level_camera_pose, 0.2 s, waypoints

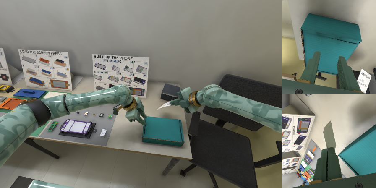R 172 469 386, -53 73 44, 46 68 -57, 0. L 15 519 313, 50 86 -7, 14 0 99, 33. Base. Camera 649, 0 72 70, 100 0 0
R543617347447573544546568443000 L504630328550586493514500599033 B500500500

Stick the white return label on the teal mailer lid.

R542619337429563531550577460000
